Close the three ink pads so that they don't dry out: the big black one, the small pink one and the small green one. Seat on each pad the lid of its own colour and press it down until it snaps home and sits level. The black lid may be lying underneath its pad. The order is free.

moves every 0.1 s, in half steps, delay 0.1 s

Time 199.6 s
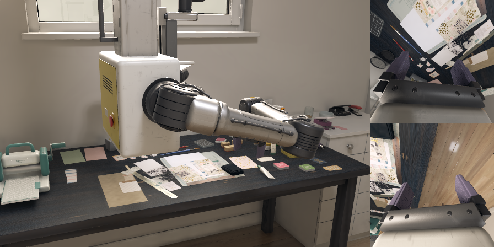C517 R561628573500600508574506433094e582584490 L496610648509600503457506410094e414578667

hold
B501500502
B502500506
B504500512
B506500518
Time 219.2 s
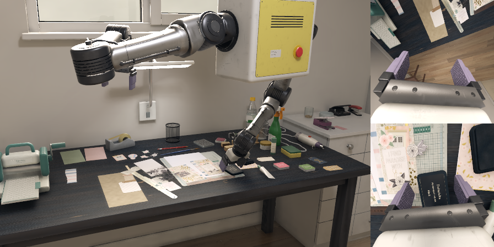C517 R553667631475584547588499548089e610588664 L439564571495600508597506478094e438532487

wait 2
R500500500500500500460
R500500500500500500460
R500500500500500500460
R500500500500500500460
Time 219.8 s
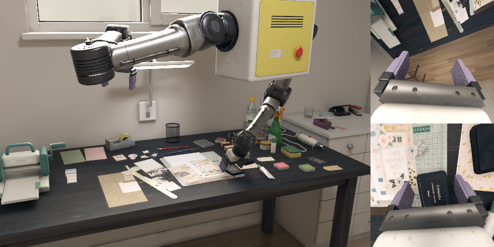C517 R553668631475584547588499548081e610588663 L439564571495600508597506478094e438532487

R500500500500500500460
R500500500500500500460
R500500500500500500490
R500500500500500500490
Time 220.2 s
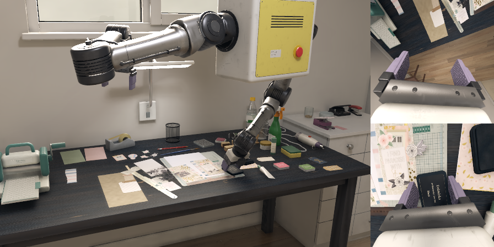C517 R553668631475584547588499548065e610588663 L439564571495600508597506478094e438532487

R500500500500500500490
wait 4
R502486500
R506472503
R516454512500498500500
R529442523
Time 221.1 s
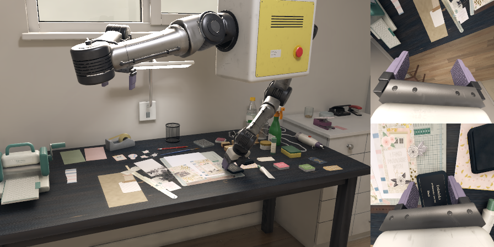C517 R554664631475585547588499548065e612585666 L439564571495600508597506478094e438532487

R549450538500496500500
R566464548500496500500e564448545
R571482552500496500500e565450538
R564496549e562456527
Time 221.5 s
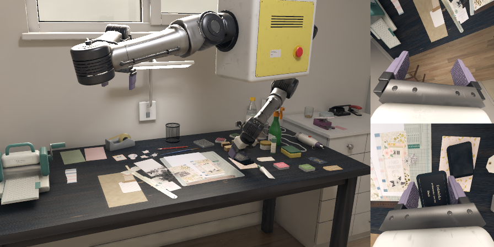C517 R563654639474585546587500550065e622578673 L439564571495600508597506478094e438532487

R555502540500498500500e553464518
R544504531500498500500
R531506522500498500500
R518506514
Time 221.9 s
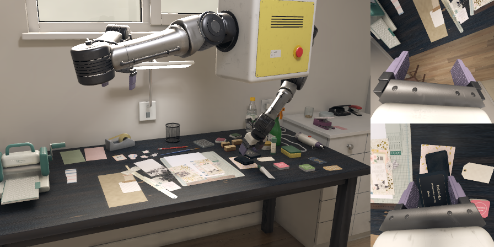C517 R576654648473585546586500552065e634569678 L439564571495600508597506478094e438532487

R507504507
hold
hold
hold
